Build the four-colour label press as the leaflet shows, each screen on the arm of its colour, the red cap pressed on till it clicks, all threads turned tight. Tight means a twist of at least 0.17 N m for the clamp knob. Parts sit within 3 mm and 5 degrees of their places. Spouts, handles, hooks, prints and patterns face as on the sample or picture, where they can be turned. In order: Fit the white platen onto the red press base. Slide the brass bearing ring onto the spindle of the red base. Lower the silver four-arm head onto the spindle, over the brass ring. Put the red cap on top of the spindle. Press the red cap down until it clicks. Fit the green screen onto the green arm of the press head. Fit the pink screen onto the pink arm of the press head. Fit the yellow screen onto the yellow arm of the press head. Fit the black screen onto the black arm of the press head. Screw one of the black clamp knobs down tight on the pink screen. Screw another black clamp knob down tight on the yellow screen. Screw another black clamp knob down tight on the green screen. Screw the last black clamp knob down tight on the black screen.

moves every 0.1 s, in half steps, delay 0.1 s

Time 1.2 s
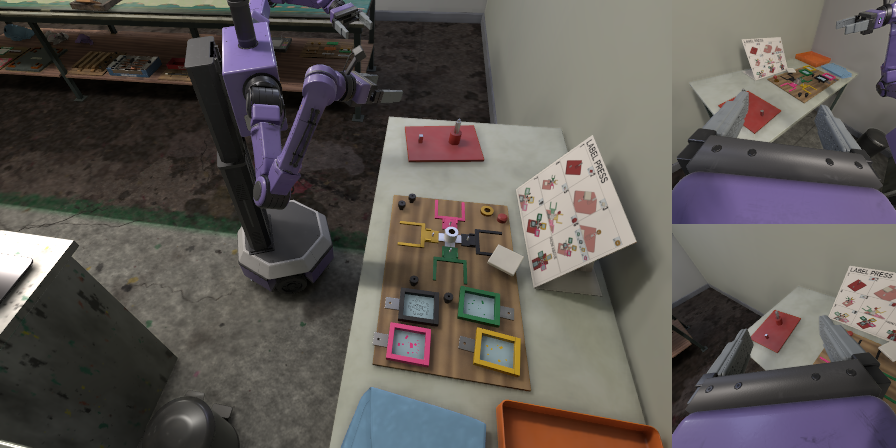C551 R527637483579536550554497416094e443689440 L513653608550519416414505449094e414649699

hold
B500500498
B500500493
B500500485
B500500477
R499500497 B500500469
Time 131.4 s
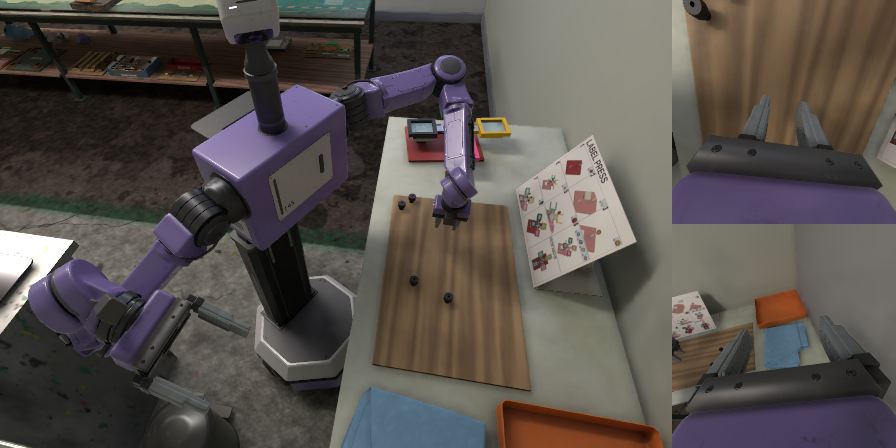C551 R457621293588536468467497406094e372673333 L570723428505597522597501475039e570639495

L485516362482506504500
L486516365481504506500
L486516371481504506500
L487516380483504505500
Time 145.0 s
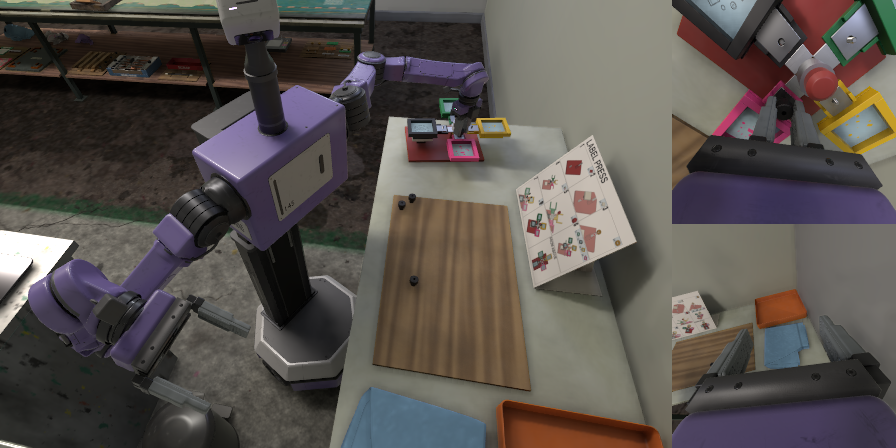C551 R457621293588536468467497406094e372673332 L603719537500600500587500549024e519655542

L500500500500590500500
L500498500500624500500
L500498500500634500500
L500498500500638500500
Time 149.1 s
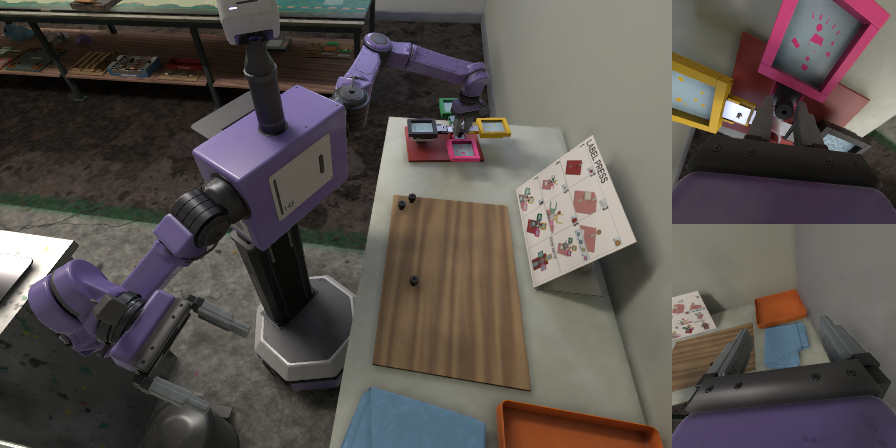C551 R457621293588536468467497406094e372673332 L603719537499600500405499469031e522642542

L500500500500362500500
L500500500500364500500e495512502
L500500500502362501500
L499500502502362501500
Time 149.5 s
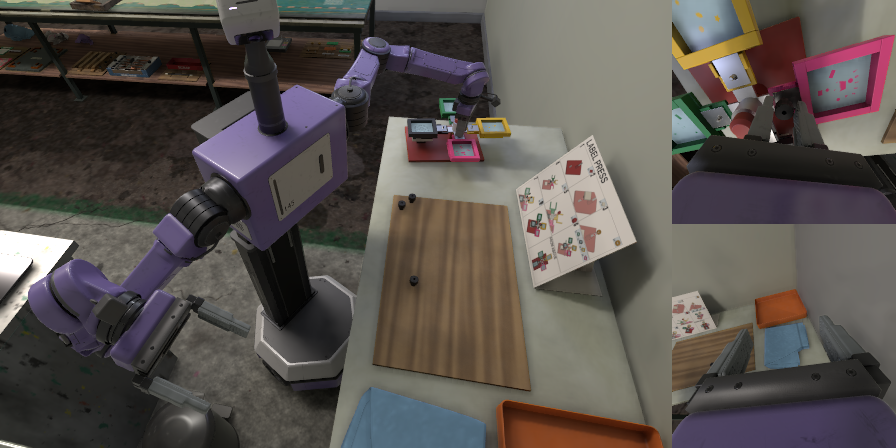C551 R457621293588536468467497406094e372673332 L603719537500600499460499408031e521645542

L500500500500362500500
L500500500500364500500
L500500500500364500500
L500500500500364500500e496514500
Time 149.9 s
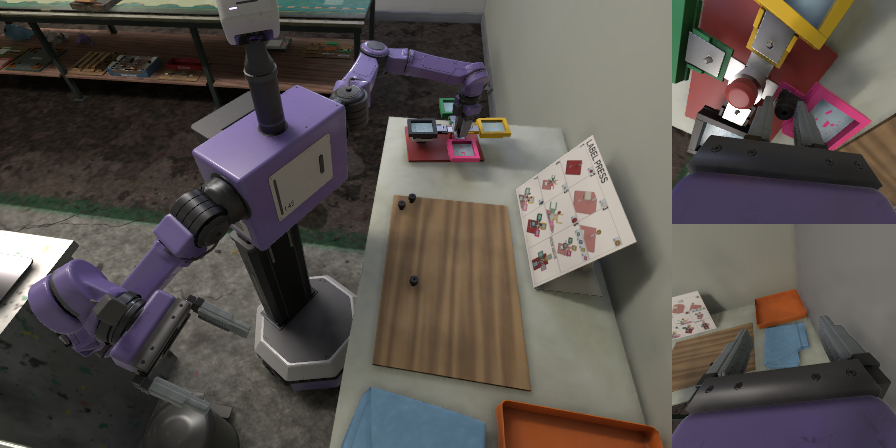C551 R457621293588536468467497406094e372673332 L603719537500600499541499409031e521648543

L500498500500362500500
L500500500500362500500
L498500499500362500500
L498500499500362500500
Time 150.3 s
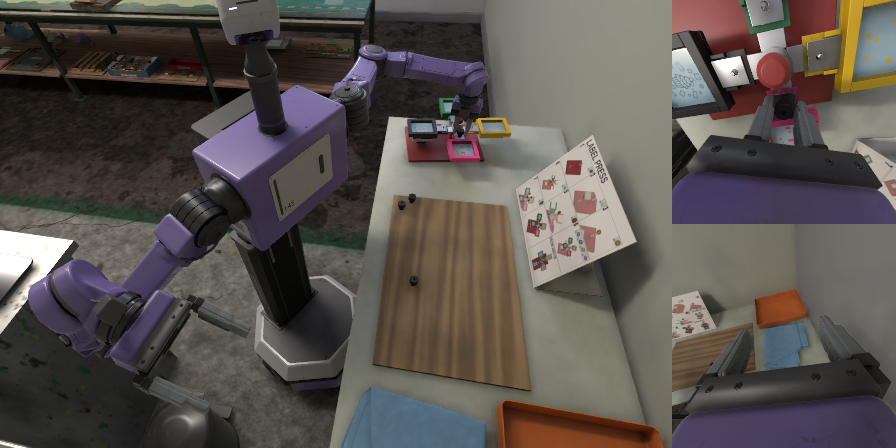C551 R457621293588536468467497406094e372673332 L603719537500600499595499469031e520651543

L500500500500370500500
L500500500500410500500
L500500500499454502500
hold
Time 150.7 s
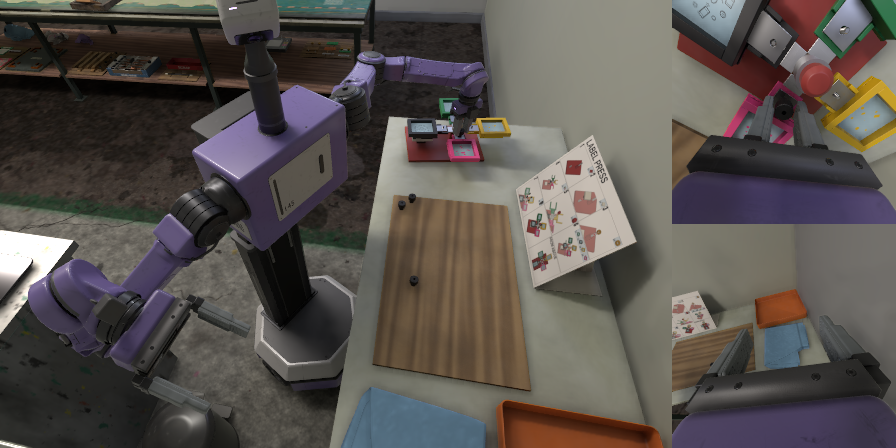C551 R457621293588536468467497406094e372673332 L603719537501600500590499543031e519655542

L500500500500498500489
hold
hold
hold
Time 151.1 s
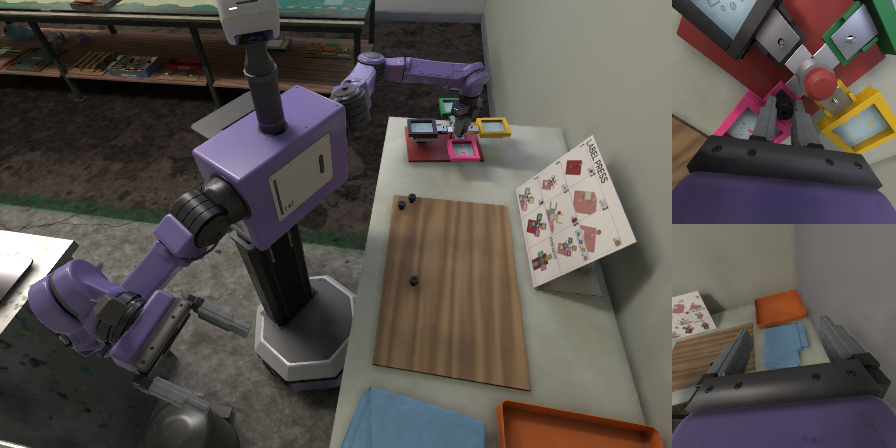C551 R457621293588536468467497406094e372673332 L603719537501600500587500549024e519655542

L500500500500508500500
L500500500500546500494
L500500500500590500500
L500500500500624500500
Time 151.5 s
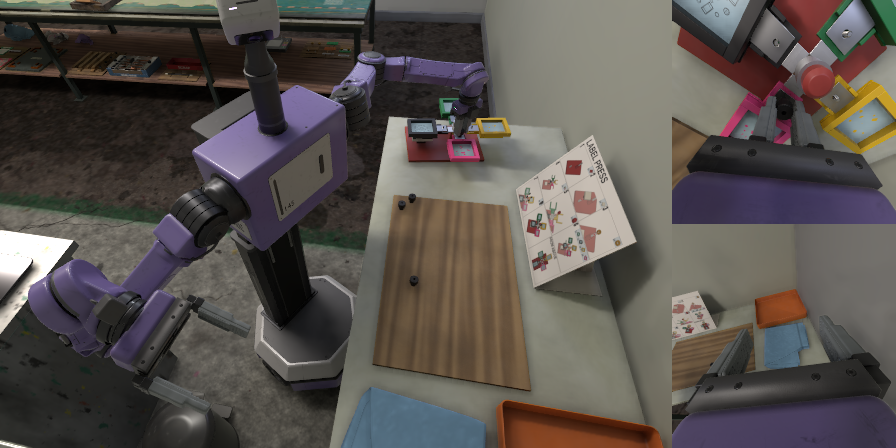C551 R457621293588536468467497406094e372673332 L603719537500600500594500535024e519655542

L500500500500634500500e506468502
L500500500500638500500
L500500500500638500500
L500500500501638498500
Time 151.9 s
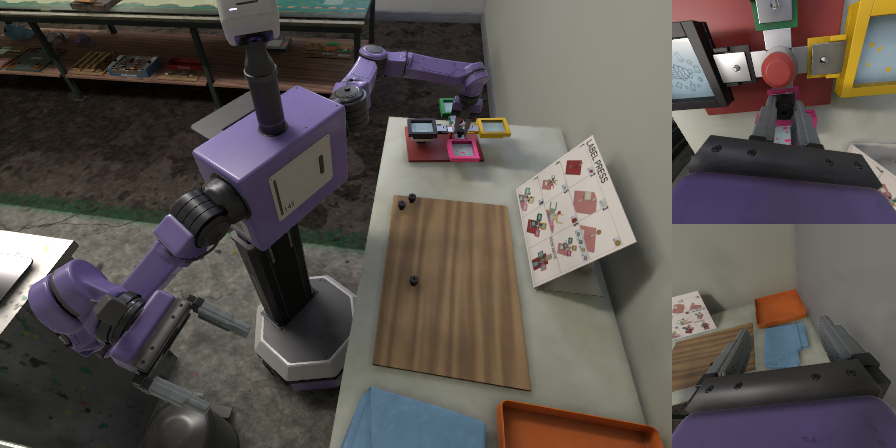C551 R457621293588536468467497406094e372673332 L603719537500600499590500457024e520650543

L500500500501636498500
L500500500501636498500
L500498500500638500500
L500498500500638500500
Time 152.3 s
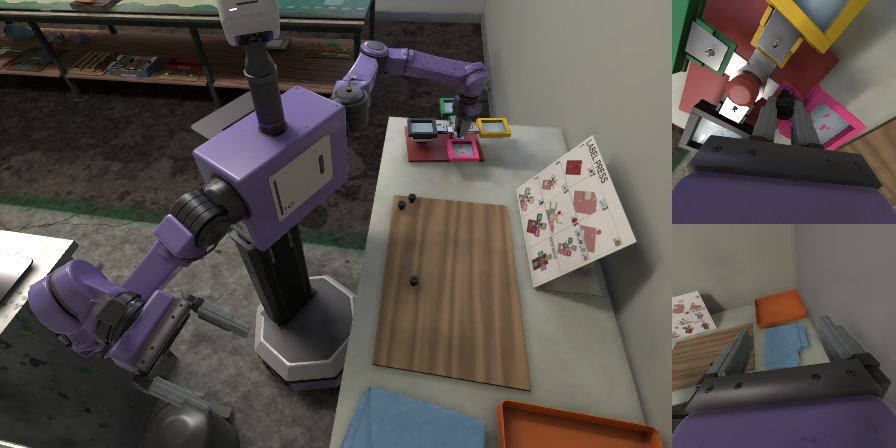C551 R457621293588536468467497406094e372673332 L603719537500600500529500404024e521647543

L502498501500638500500
L502498501500636500500e508476496
L500498500500636500500
L500498500500638500500
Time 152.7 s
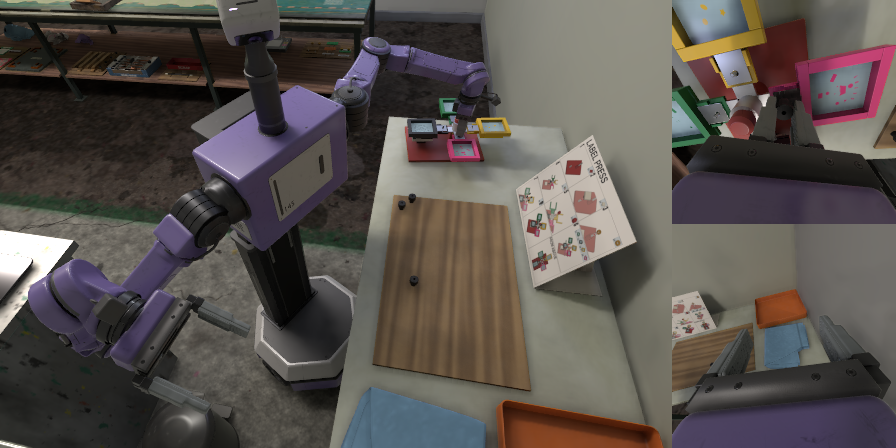C551 R457621293588536468467497406094e372673332 L603719537500600499448499414024e522644542

L500498500500638500500
L500498500500638500500
L500498500500636500500
L500498500500638500500
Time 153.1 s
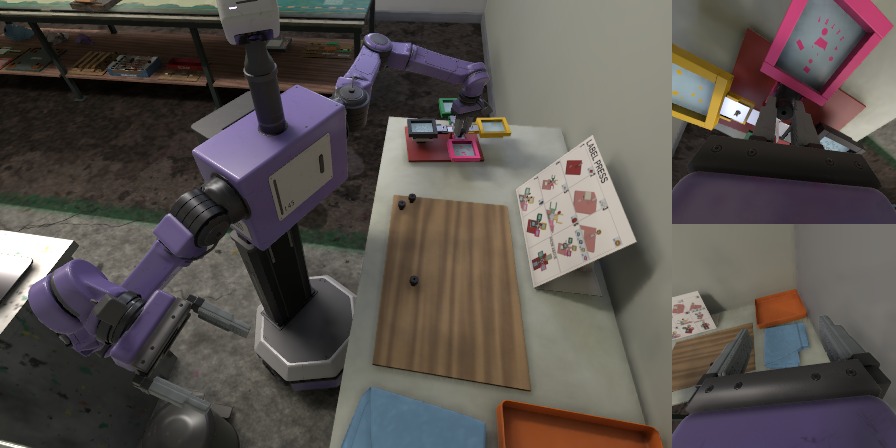C551 R457621293588536468467497406094e372673333 L603719537499600500402499481024e522642542

L500498500500638500500
L500498500500638500500e501486498
L498498499500630500500
L498498499500590500500
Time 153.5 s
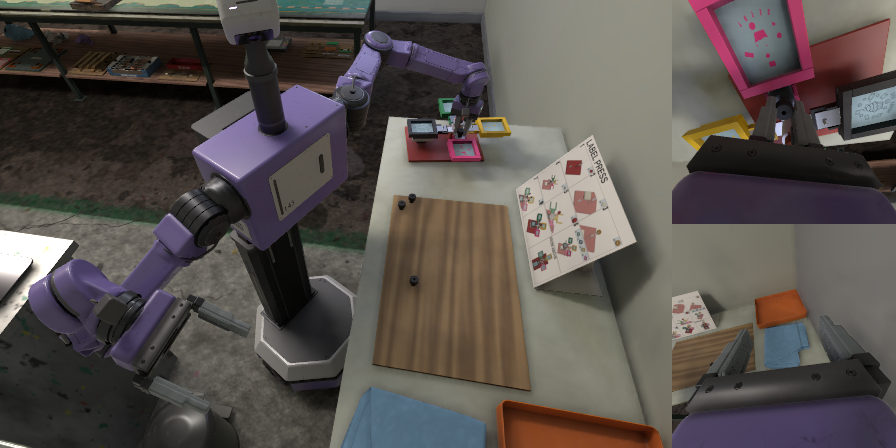C551 R457621293588536468467497406094e372673332 L603719537500600500420500560024e523640542

L498498499500546500500
hold
hold
hold
